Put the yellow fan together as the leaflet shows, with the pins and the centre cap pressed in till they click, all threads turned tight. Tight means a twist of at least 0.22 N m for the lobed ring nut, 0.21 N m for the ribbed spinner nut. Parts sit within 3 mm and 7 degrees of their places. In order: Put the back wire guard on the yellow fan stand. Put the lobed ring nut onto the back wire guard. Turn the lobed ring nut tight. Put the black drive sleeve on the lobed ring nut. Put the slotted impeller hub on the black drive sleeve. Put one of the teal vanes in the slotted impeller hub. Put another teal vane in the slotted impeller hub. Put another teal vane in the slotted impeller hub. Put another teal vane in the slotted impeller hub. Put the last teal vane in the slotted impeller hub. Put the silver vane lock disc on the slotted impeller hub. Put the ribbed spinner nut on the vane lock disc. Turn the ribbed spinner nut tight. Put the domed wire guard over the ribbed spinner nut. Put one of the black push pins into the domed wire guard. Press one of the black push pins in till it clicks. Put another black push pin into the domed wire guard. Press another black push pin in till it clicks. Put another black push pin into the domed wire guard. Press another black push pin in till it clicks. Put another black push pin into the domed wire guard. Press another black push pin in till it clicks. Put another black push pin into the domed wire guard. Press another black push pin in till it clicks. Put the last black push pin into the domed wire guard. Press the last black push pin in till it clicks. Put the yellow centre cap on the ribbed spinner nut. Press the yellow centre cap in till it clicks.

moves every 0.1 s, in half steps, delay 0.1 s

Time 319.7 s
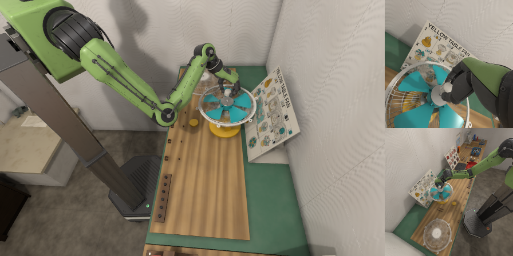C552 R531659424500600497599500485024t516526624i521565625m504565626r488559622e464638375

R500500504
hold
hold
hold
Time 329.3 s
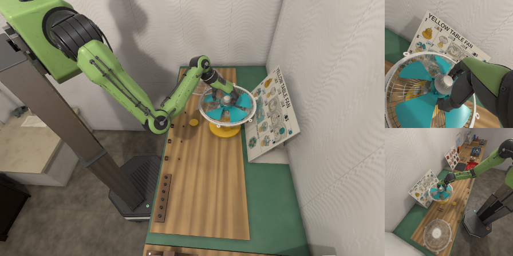C552 R527669423500600500599500486069t515504624i521588625m504589625r487589622e458640368

R492500556500470500500
R478500531500480500500i500501500
R476498504
R485500481500506500500
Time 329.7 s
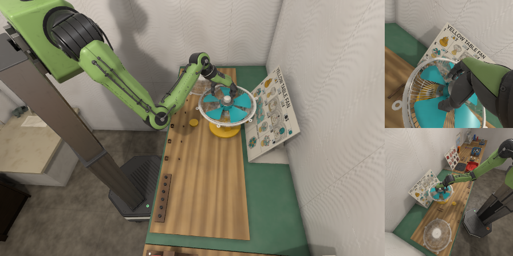C552 R525668432500600500600500503070t515504624i521589625m504589625r487589622e456643376

R495500469500514500500
R499500462500518500500
R496500458500520500500r498494500
R491500455500522500500m499497500r499494500
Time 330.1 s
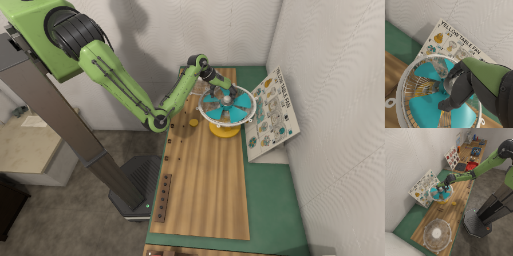C552 R524669428500600501600500496072t515504624i521589625m505592625r488593622e456642371

R494500459500522500500m499494500r500498500
R505500471499518502500m499494499r500501500
R517498488i499493501m500498500
R522498520500494500500m500501500
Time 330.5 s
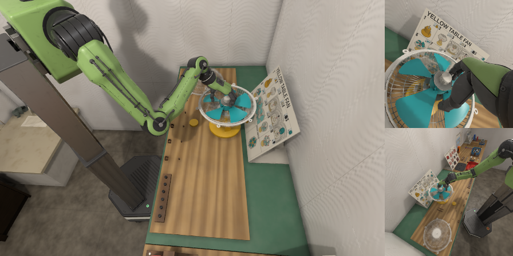C552 R525669420500600501598500481070t515504624i521591625m504588625r487589622e456640367

R519500547500478500500i500499500
R506498559500470500500m500501500
R492498556500470500500
R478500531500480500500i500501500
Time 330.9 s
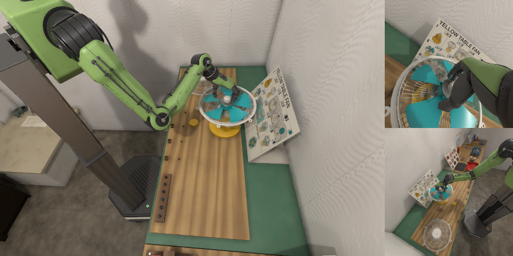C552 R527669428500600500600500494070t515504624i521588626m504590625r487590622e458641373

R474500503
R485500481500506500500
R495500469500514500500r500499500
R499500462500520500500r499495500
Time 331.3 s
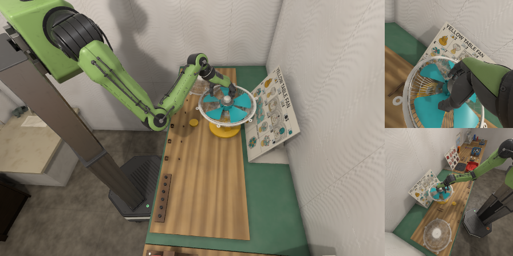C552 R524668431500600500600500502070t515504624i521589626m504589625r488594621e455643374

R496500458500522500500r499493500
R493500456500522500500m499496500r500494500
R494498459500520500500r500499500
R504500470500516500500m499494500r500501500
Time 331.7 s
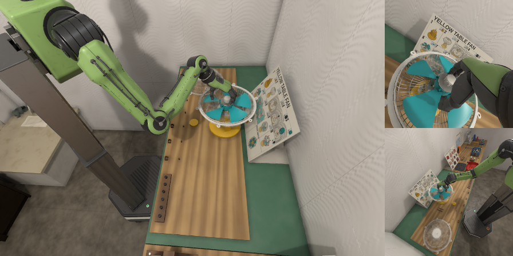C552 R524669423501600501599500487074t515504624i523594625m504591625r487588621e456641368

R514500485500512500500i498493500m500498500
R516498495m500501500r500501500
Ri500499500m500501500
Ri500501500m500501500
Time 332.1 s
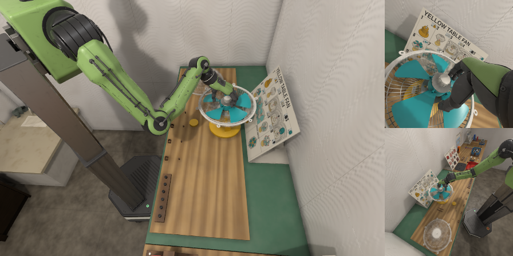C552 R526669420501600501598500480069t515504624i521588625m504589625r487589621e457640367

hold
R500498504
R505498525500488500500
R510500547500476500500
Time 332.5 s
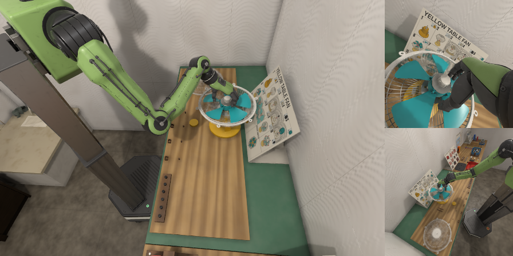C552 R526668420500600501598500481070t515504624i521589625m504589625r487589621e458640367

R504500560500470500500
R491500558500470500500
R481500533500480500500
R476500504500494500500
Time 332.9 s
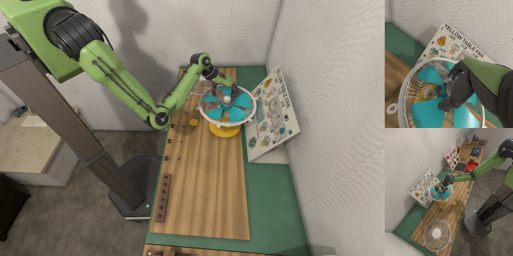C552 R527668431500600500600500499070t515504624i521589625m504589625r487589621e457642375

R483500480500506500500
R494500468500514500500
R499500462500520500500
R496500458500522500500r499493501
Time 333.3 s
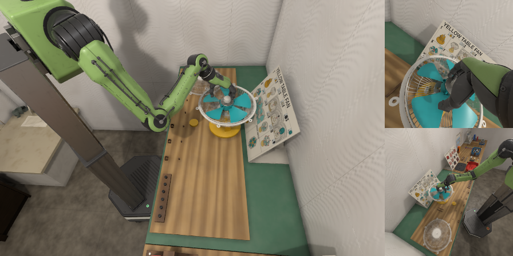C552 R524669428501600501600499497071t515504624i521589625m505591625r488595621e455642372

R493500456499522502500
R493498461499520502500m499494500r500499500
R504498470500516500500m499494500
R517498488500510500500i499493501m500498500
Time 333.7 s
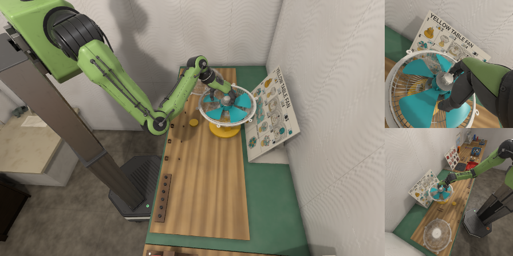C552 R524669422500600500599500485073t515504624i522594625m504590625r487588622e456641367

R522498518500494500500i499494501m500501500r500501500
R519500547500478500500i500499500m500501500
R506500559500470500500i500501500m500501500
R492500556500472500500
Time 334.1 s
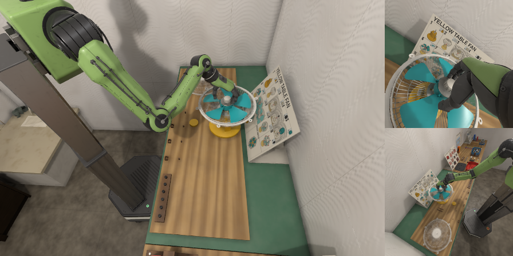C552 R527669425500600501599500488069t515504624i521587626m504589625r487590622e458641371

R479500532500480500500
R474498503
R483500480500506500500
R495500469500514500500
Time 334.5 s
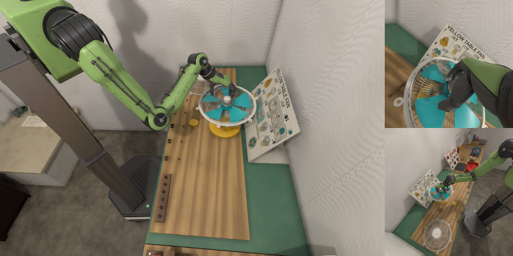C552 R524668431501600500600499503070t515504624i521589626m504589625r488593621e456643375

R499500462500520500500r499495500
R496500458500522500500r499493500
R493500456500522500500r499494500
R494498459500520500500m499494500r500498500
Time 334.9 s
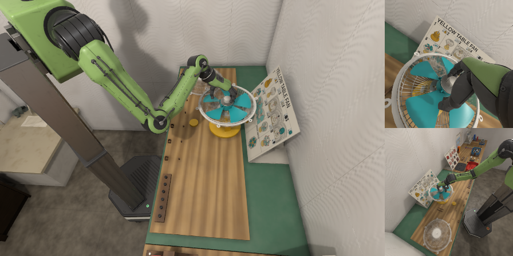C552 R524669425501600501599500490074t515504624i522591625m505594625r488589621e456642370

R504500470499516502500m499494500r500501500
R517498488499510502500i498494500m500498500
R522498520500494500500i499495500m500501500
R519500547500478500500i500499500m500501500
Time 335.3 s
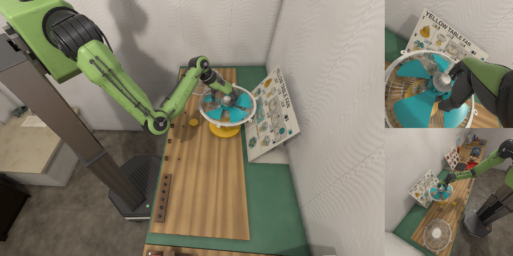C552 R526668420500600500598500481070t515504624i521589625m504588625r487589621e457640367

R506500559500472500500m500501500
R492498556500472500500i501501500
R479498532500480500500
R476498504
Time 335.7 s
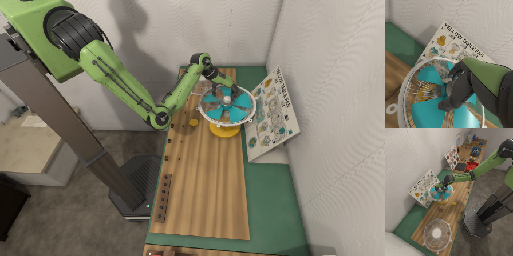C552 R526668432500600500600500501070t515504624i521589625m504589625r487589621e457642375

R483500480500506500500
R494502468500514500500
R499502462500518500500r499495501
R496502458500522500500r499493501
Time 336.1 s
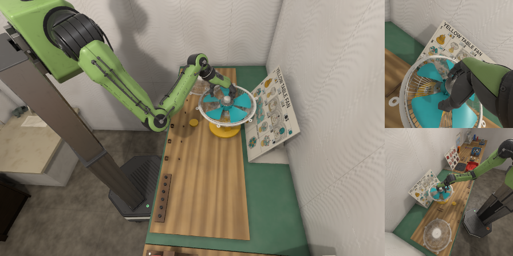C552 R524668428501600500600499497071t515504624i521589625m504591625r488595621e456642372

R493500456499522502500r499494501
R493500461500520500500m499494500r500498500
R504500470500516500500i498496501m500494500r500501500
R515500487500510500500i497494501m500498500
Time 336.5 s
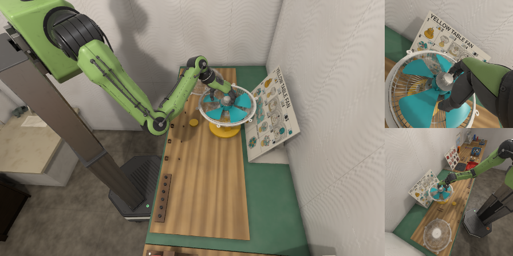C552 R524669421501600500599500484073t515504624i522594625m504589625r487588622e456641367

R522498520500496500500i498495500m500501500
R519500547499480502500i500499500m500501500
R506500559500470500500m500501500
R492498556500470500500
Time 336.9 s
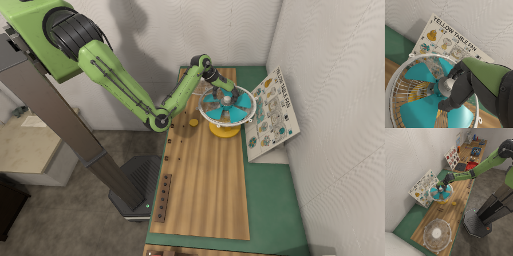C552 R527669426500600500600500491070t515504624i520588625m504589625r487590622e458641371

R479498532500480500500i500501500
R476498504
R485500481500506500500
R495502469500514500500
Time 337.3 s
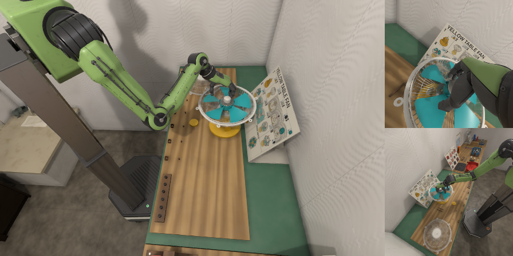C552 R524668431500600500600500503070t515504624i521589626m504589625r488593622e456643375

R497502461500520500500r499495500
R495500457500522500500r499493500
R493500456500522500500r499494500
R493500461500520500500m499493500r500499500
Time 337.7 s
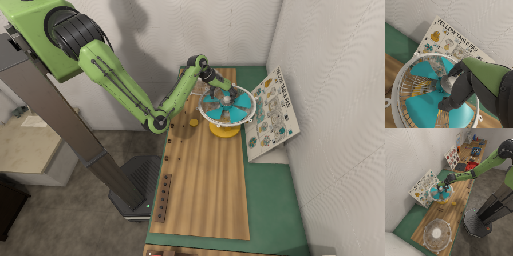C552 R524668425501600501599499490074t515504624i521592625m505594625r488589621e456642369

R504500470499516502500i499495500m499494500r500501500
R517500488499510502500i499493500m500499500
R523498521500494500500i499495500r500501500
R519498547500478500500i500499500
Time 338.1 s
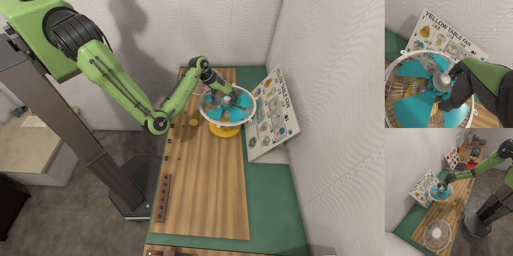C552 R526669420500600500598500481069t515504624i521588625m504588625r487589621e457640367

R506498559500472500500i500501500m500501500
R492500556500472500500
R478500531500480500500
R476498504
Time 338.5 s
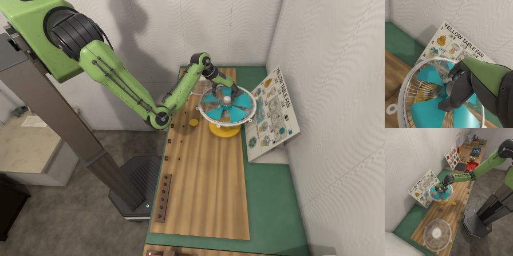C552 R526669432500600500600500501070t515504624i521589625m504589625r487589621e457642375

R485500481500506500500
R495502469500514500500
R497502461500520500500
R495502457500522500500r499494501
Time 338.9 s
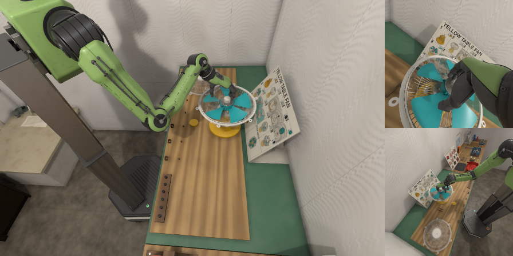C552 R524668429500600500600500499070t515504624i521589625m504590625r488595621e456642373

R493502456499522502500m499496500r499494501
R493500461499520502500m499493500r500498500
R504500473500516500500m499494500r500501500
R516500486500512500500i498493501m500499500
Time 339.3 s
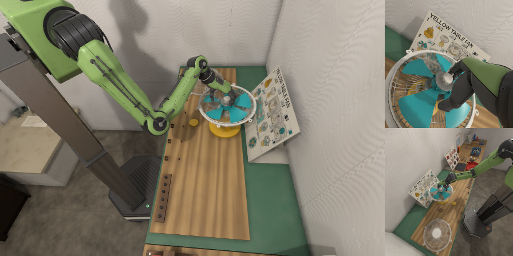C552 R524669421500600500599500483072t515504624i522594625m504589625r487588622e456641367

R514498494i499495501m500501500
R507498499i500499500
Ri500501500
hold
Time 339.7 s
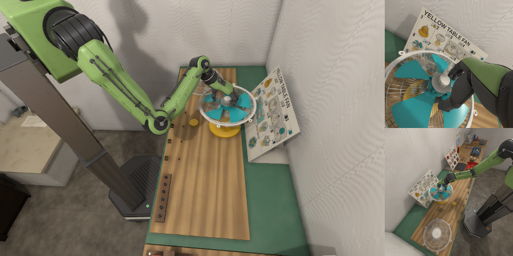C552 R526668420500600500598500480069t515504624i521588625m504589625r487590622e458640367

R499500502500498500500
R506500523500488500500
R512500548500476500500
R505500561500470500500
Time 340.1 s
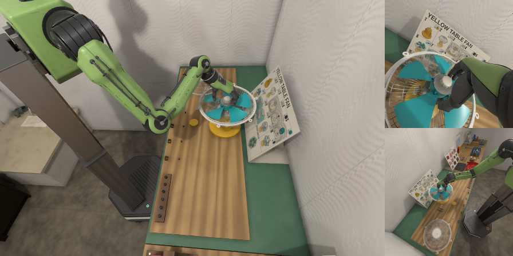C552 R526668421500600500599500483070t515504624i521589625m504589625r487590622e458640369

R491500558500470500500
R479500534500480500500
R476498504
R485500481500506500500
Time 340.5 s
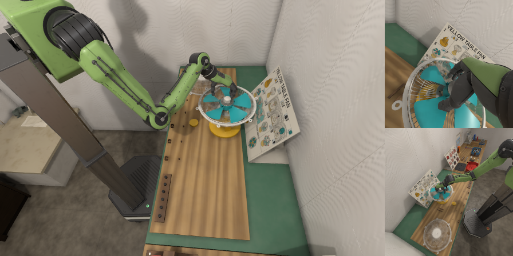C552 R525668432500600500600500503070t515504624i521589625m504589625r487590622e456643376

R495500469502514501500
R499502462500520500500r499496500
R496502458500522500500r499494500
R493502456499522502500r499494500
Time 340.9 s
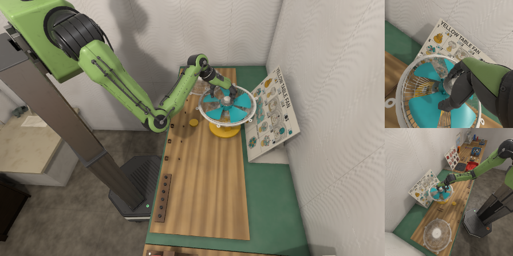C552 R524668427501600500600499494072t515504624i521589625m505594625r488592622e456642371

R493500461499520502500m499494500r500498500
R503500472500516500500m499494500r500501500
R516500490500510500500i499494500m500499500
R522498520500494500500i500495500
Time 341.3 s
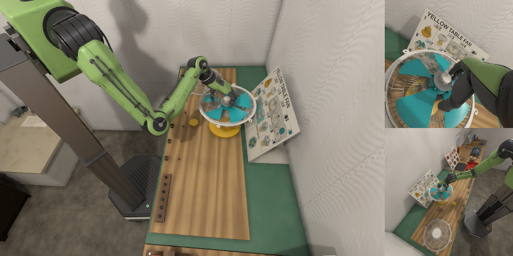C552 R524669420500600501598500482070t515504624i521591625m504588625r487589621e456640366

R520498546500478500500i500499500
R506500559500472500500m500501500
R492500556500472500500i500501500
R479500532500480500500i500501500
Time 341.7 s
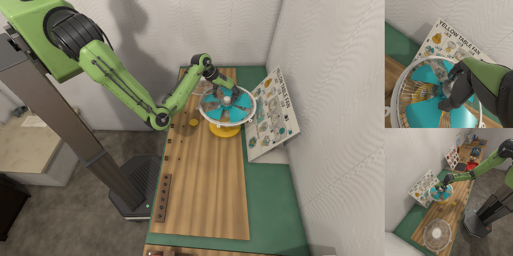C552 R527669430500600500600500496070t515504624i521589625m504589625r487590621e458641373

R476498504
R483500480500506500500
R495500469500514500500
R499502462500518500500r499495500
